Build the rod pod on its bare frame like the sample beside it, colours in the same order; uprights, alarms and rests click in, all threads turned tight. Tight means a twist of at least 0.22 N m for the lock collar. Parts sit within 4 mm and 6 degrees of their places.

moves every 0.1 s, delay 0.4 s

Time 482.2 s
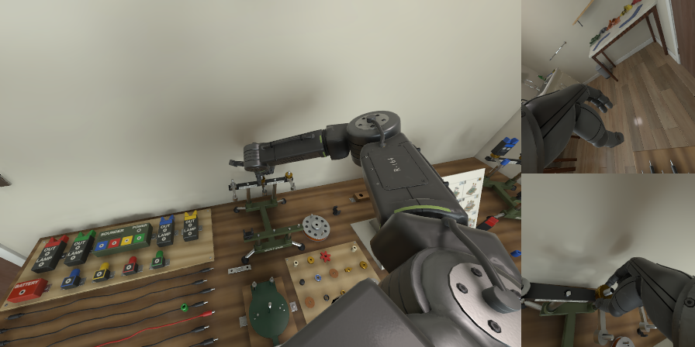C543 R502631383500600500534500594012t514523604i513556605m506538552r492536547l482535543e560556335 L302609231500600499582500558044t512489605i520433605m506432605r492466555l482467550e378549196 E470543

R501499499500499500500t502507498i501492498
Rt500499500i500501500
Ri500501500
R501498499500499500500t500499500i500501500
R501497500500496500500t500498500i500502500
R502498500500478500500t500495500i500504500m500500501r500500501l500500501
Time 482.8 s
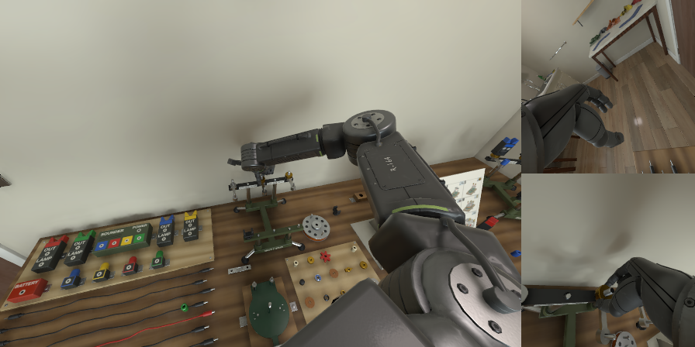C543 R502631383500600500538500593012t513522604i513557605m506538552r492536547l482535543e559556335 L302609231500600499582500558044t512489605i520433605m506432605r492466555l482467550e378549196 E470543

R502499500499457500500m500499505l500500502e530495493
R502500499499440500500t500497500i500502500m500498506r500499505l500499502
R502499499500434501500t500499500m500499506r500499503l500498505e537492488 Le500499503
R502499498500435501500m500500505
R502499498500438501500r500500502
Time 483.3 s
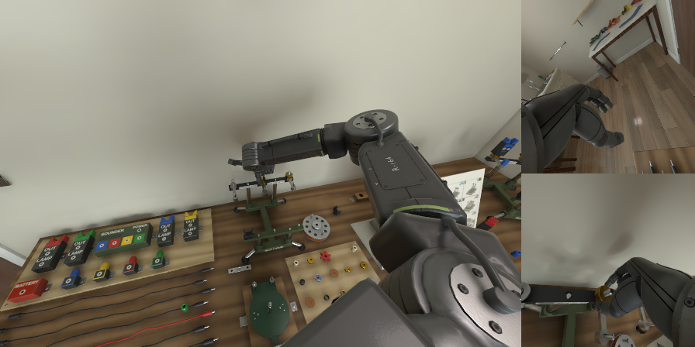C543 R502631383500600500531500595018t513519604i513561606m506538552r492536547l482535543e561556335 L302609231501600499582500558044t512489605i520433605m506432605r492466555l482467550e379549197 E470543

R501499500500443501500m500500502e511498495
R501498502501448502500m500500501l501500501
R501498502501450502500r500500502l501500501e503522498
R501498502500449502500
R501499500500457502500
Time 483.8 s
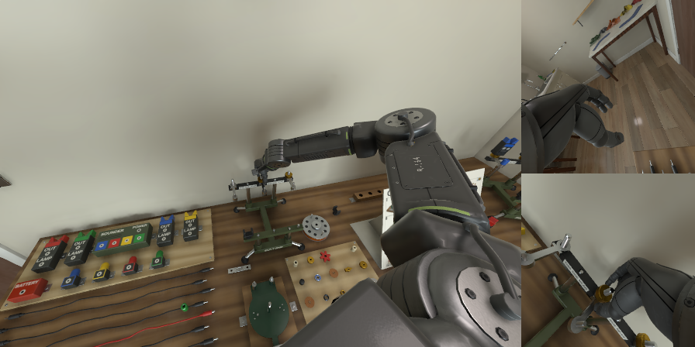C543 R502631382502600498448502585021t512516604i513563606m506537561r492534552l482533549e573553331 L302609231500600499582500558044t512489605i520433605m506432605r492466555l482467550e378549197 E470543

R500499499500472503500r500500501
R500499498r500499501
hold
hold
hold
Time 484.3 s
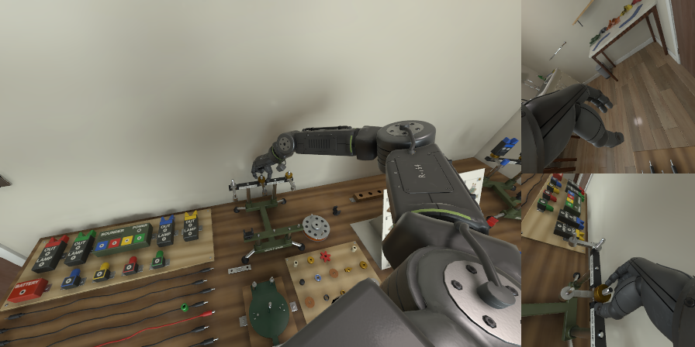C543 R502631383502600499405502530021t512516604i513563606m506536562r492534554l482532550e575560331 L302609231500600499582500558044t512489605i520433605m506432605r492466555l482467550e378549197 E470543

hold
Ri500498499
R501499499500501500500t500505500i500494499
R501499499i500495500
R501499499500502500500
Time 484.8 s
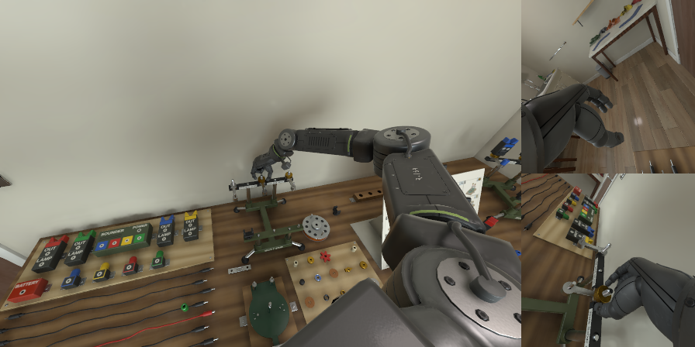C543 R502631383500600500402500519021t512516604i513562606m506536562r492534555l482532550e574562331 L302609231500600499582500558044t512489605i520433605m506432605r492466555l482467550e378549197 E470543

Rt500499500i500496500
R501500499500502500500t501508498i501492498
R502500500501503500500t501518495i502484495m500500498r500500498l500500498
R502500499501510500500t503526491i504478491m500500497
R502500499500518500500t502524492r500500497l501500498
R501499499500524500500t502524492i502477491m500500497l501500498
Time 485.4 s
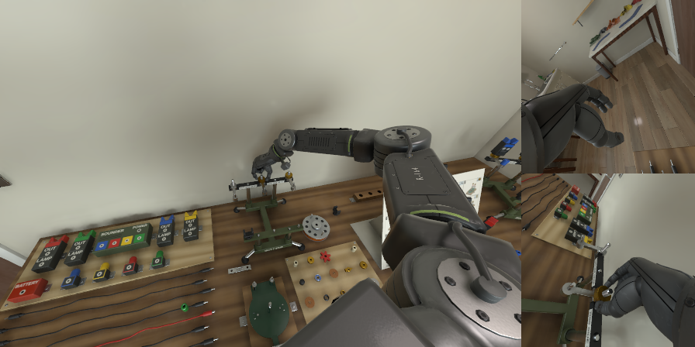C543 R502631383500600499402500521015t512519604i513557605m506536562r492534555l482532550e574561331 L302609231500600499582500558044t512489605i520433605m506432605r492466555l482467550e378549197 E470543

R501499499500527500500r500500498
R500499499500528500500t505521494i501481493m500500497r500500498l500500498
R501499499500528501500t507517495i503485495r500500498l500500498
R501500499500528501500t508519495i503484495m500500497r499500498e496489502
R501500499500527500500t508521493i502481493r499500498l500501498
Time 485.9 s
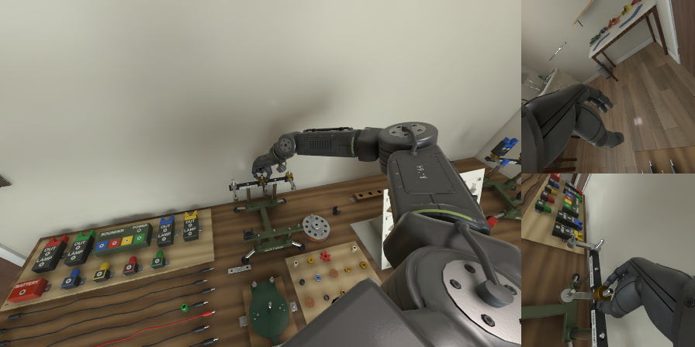C543 R502631383501600500408501540011t510522604i512555605m506537558r492533552l483533547e576559330 L302609231500600499582500558044t512489605i520433605m506432605r492466555l482467550e378549197 E470543

R501500499500523500500t508524492i502479492m500500498
R501499500500517500500t509524492i502478492m500501499r500501498
R501499500500513500500m500501499l500501499
R502499500500511500500t511524492r500501499
R502500499500497500500
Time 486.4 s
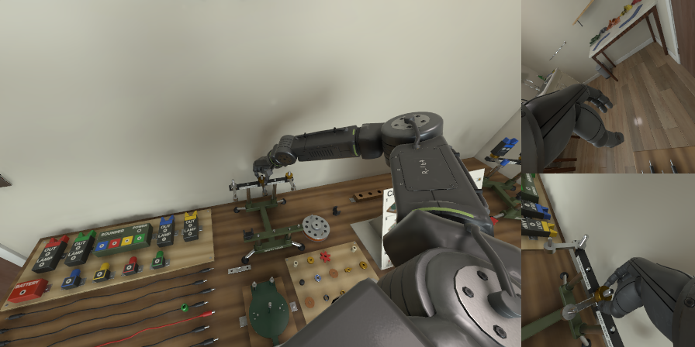C543 R502631383501600499430501572011t509522604i514555605m506537554r492533549l482533544e576554330 L302609231500600499582500558044t512489605i520433605m506432605r492466555l482467550e378549197 E470543

hold
hold
hold
Rt511524491r500501499l500501500
Rt506514496i502488496r500501500
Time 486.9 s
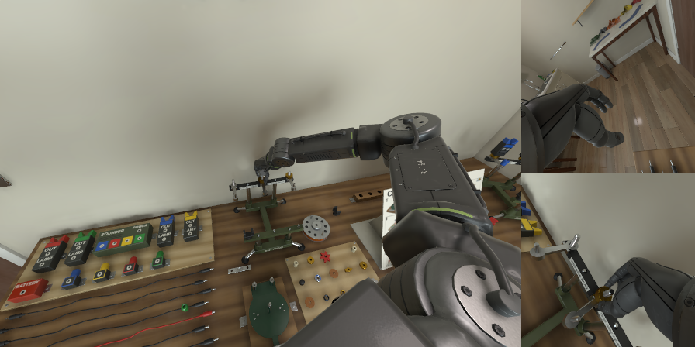C543 R502631383500600499439501579012t508522604i512555605m506538553r492534548l482534543e576555331 L302609231501600499582500558044t512489605i520433605m506432605r492466555l482467550e379549197 E470543

R501500499500500500500t500501500i500499500r500499500l500499500
R501500499500493500500t500499500i500501500r500499500l500499500
R501500499500479500500t500498500i500501500
R501500499500466500500t501498500i500501500
R501499500500457500500t500497500i500502500e497517501
R501499501500451501500t501496500i500504500m500499503r500500502l500500501
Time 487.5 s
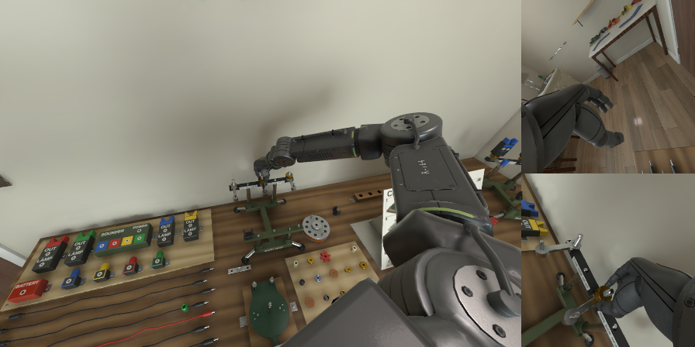C543 R502631383501600499435501576013t509521604i513557605m506538553r492534547l482534543e576555330 L302609231501600499582500558044t512489605i520433605m506432605r492466555l482467550e378549197 E470543

R501499500500444501500t502497500m500500505r500500504l501499504
R500498498500440503500t503499500i500502500m500500505
R499498498500454503500m500500505
R499498498500473503500m500500504r500501503
Rm500500503l500500501
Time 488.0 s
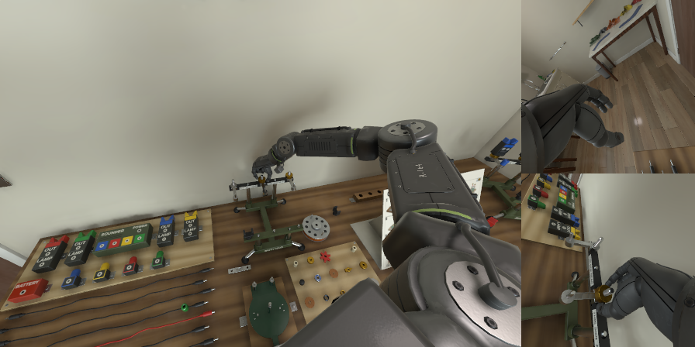C543 R503632383503600499406503535019t509517604i512561605m506537555r492534548l481534544e575558331 L302609231500600499582500558044t512489605i520433605m506432605r492466555l482467550e378549197 E470543

Rr500500503l500500501
Rl500500501
Rl500500501
R502500500m500500501r500500501l500500501
R503501500500501500500l500500501
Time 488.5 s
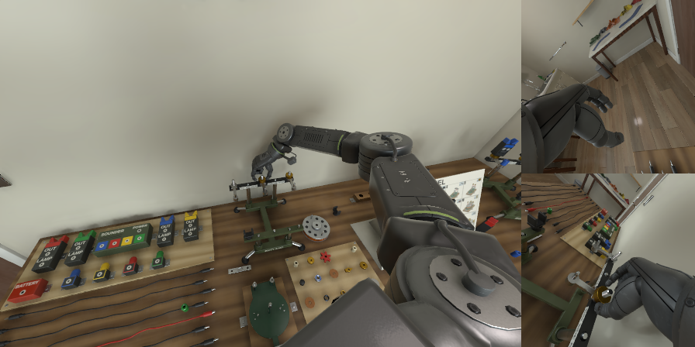C543 R502631383500600499401500487020t512517604i512562605m506537561r492535553l482533547e569566332 L302609231501600499582500558044t512489605i520433605m506432605r492466555l482467550e379549197 E470543

R504502500l500500501
hold
Rl501500501
hold
hold
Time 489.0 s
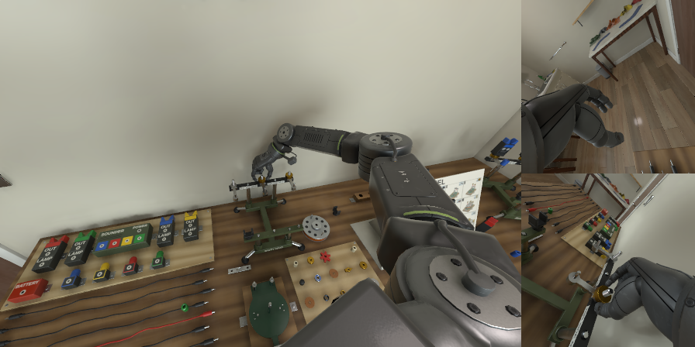C543 R502631383500600500401500487020t512517604i512562605m506537562r492534555l482533549e568566332 L302609231501600499582500558044t512489605i520433605m506432605r492466555l482467550e379549197 E470543

hold
R501499499500501500500t500505500i500494500
Rt501510500i501489500
R501499499501502500500t501511500i501489500
Rt501504499i501493498
R501500499500502500500t502518494i503479492m500500498r500500498l500500498
R501500499500502500500t504531485i506467483m500500497
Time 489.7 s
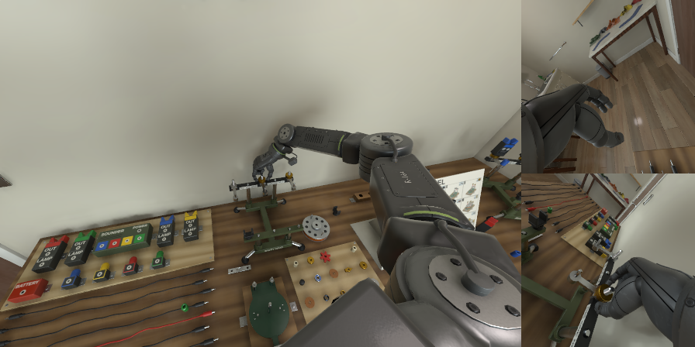C543 R503632383500600500401500488016t512519604i512560605m506537562r492534555l483533550e569566332 L302609231501600499582500558044t512489605i520433605m506432605r492466555l482467550e378549197 E470543

R501500499500502500500t505535483i507465481r500500497l500500498
R502499499500503500500t504527489i505473488m500500497l500500498
R502499498500507500500t503518494i504480493r500500498
R501499498500511500500t502513496i502485495m500500497r500500498l501500498
R501499498500515500500t503518494i502481493r500500498e508493498
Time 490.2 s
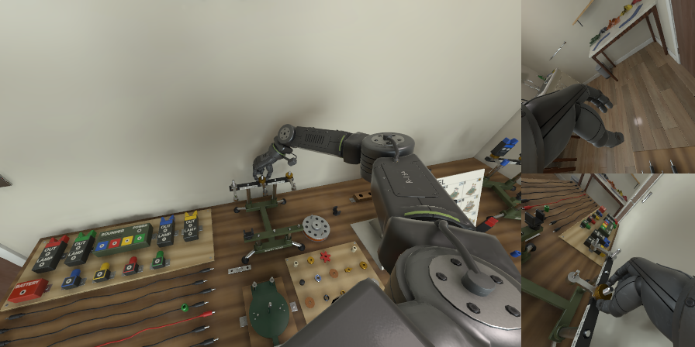C543 R503632383500600500400500491011t512523604i512556605m506537560r492534554l482533548e569566332 L302609231501600499582500558044t512489605i520433605m506432605r492466555l482467550e379549197 E470543

R502499499500517500500t504522492i502477491m500500497r500500498l500500498
R502499499500518500500t506526490i504474489r500500498
R502499499500518500500t507529488i506471487m500500498r499500498l500500498
R501499499500518500500t507532485i506468484m500500498r499501498l500501499
R501499500500518500500t508534484i506467482m500501498
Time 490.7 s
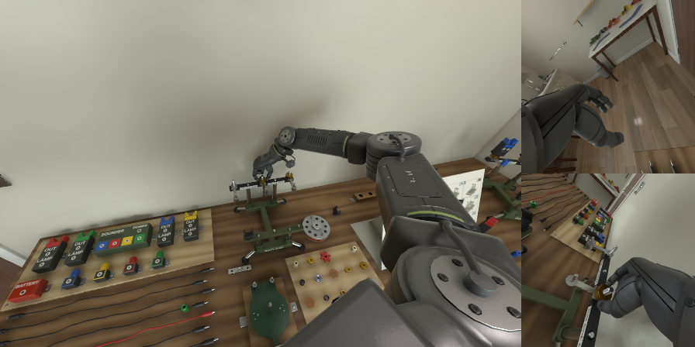C543 R503632383500600500400500504012t510522604i513556605m506537556r492534551l483533545e572565331 L302609231501600499582500558044t512489605i520433605m506432605r492466555l482467550e379549197 E470543

R502499500500518501500
R502499500501517501500t511533484r500501499l500501499
R502499499501517500500e502488500
R502499499500517500500t513534483i505468483r500501499
R502499500500514500500
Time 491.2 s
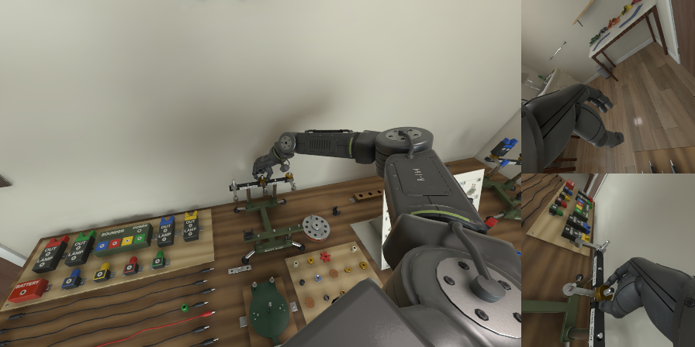C543 R503632383501600499404501528011t508523603i514555605m506538553r491535548l482534544e575562330 L302610231501600499582500558044t512489605i520433605m506432605r492466555l482467550e379549197 E470543

R502499500500511500500
R502499499500500500500t516533483
hold
Rt518533483
hold
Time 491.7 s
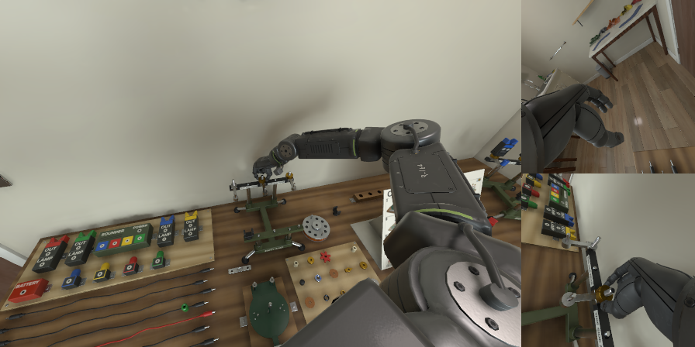C543 R503632383500600500413500549010t505524603i515555605m506538553r491536547l482535543e577558330 L302610231501600499582500558044t512489605i520433605m506432605r492466555l482467550e379549197 E470543

hold
R502500499500504500500
R501500499500508500500t518534482
R501500499500511500500
R501499499500512500500
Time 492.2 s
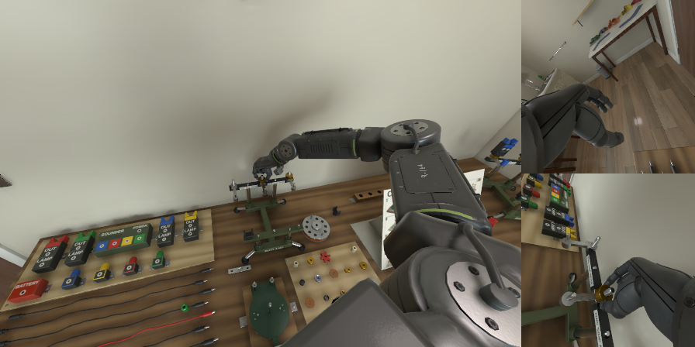C543 R503632383500600500412500547010t506524603i515555605m506538553r491536547l482535543e577558330 L302609231501600499582500558044t512489605i520433605m506432605r492466555l482467550e379549197 E470543

R501499499500509500500
hold
hold
hold
hold
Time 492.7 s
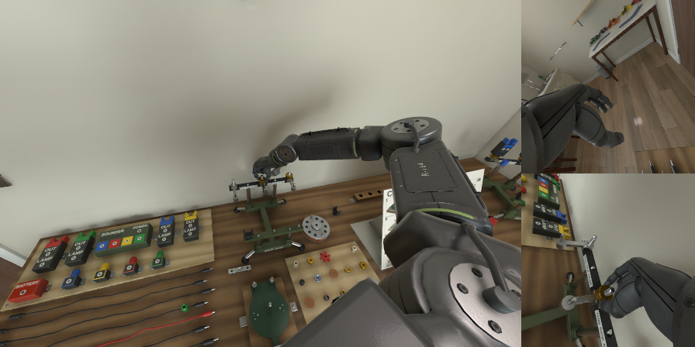C543 R503632383500600500417500557011t509523603i515555605m506538553r491536547l482535543e577557330 L302609231500600499582500558044t512489605i520433605m506432605r492466555l482467550e378549197 E470543

Rt514527489i503473488
R502499499500500500500t506510498i500491498
Rt500499500i500501500
R502500499500501500500t500499500i501501500
Rt501499500i501501500
R501499500t501498500i500501500
R501494500t501494500i499504500m500500501r500499501l500500501
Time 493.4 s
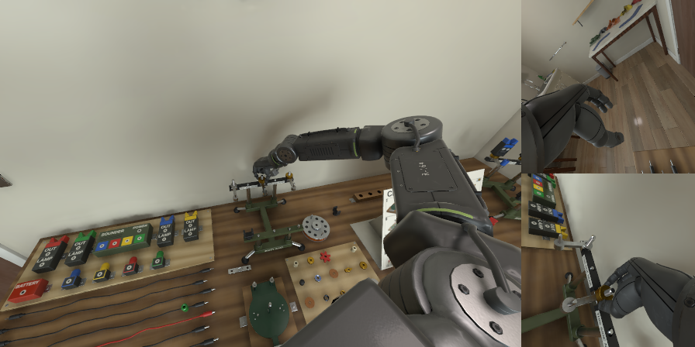C543 R503632383500600499419500558012t508522604i514556605m506538553r491536547l482535543e577556330 L302609231501600499582500558044t512489605i520433605m506432605r492466555l482467550e379549197 E470543

R501488500t503494500i499506500m500499505r500498503
R501480499t503496501i498505500r500499505l500499503
R501477499t503499501i498501500m499500505r500499504l501497504
R501481499i499499500m499500505l501498505
Rt501501500r500500502
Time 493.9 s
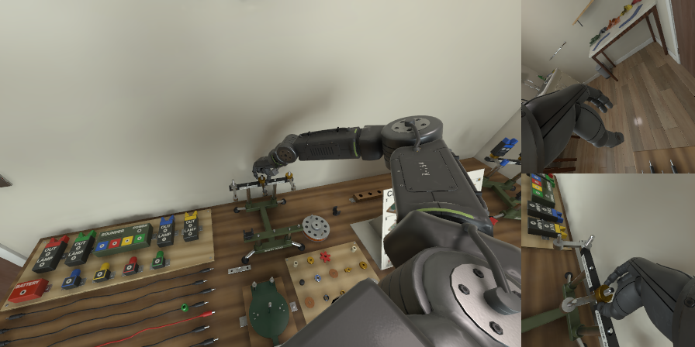C543 R503631383500600499419500559019t509518604i515561605m506538553r492535548l482535543e577556330 L302609231501600499582500558044t512489605i520433605m506432605r492466555l482467550e378549197 E470543

Ri500499500m500499503r500500502
R501499499l500500501
Rr500500502l500500501
hold
hold
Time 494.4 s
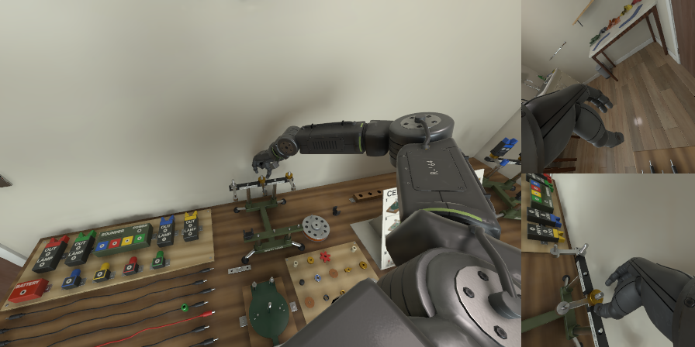C543 R503625383500600500419500559022t512516604i513563605m505537561r492534553l482532549e579554329 L302609231500600499582500558044t512489605i520433605m506432605r492466555l482467550e378549197 E470543

hold
R501499499
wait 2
R511490498500493500500
R523482497500484500500
R537477499500474500500
R546479501500466500500
R551490507500462500500
R550502512500460501500
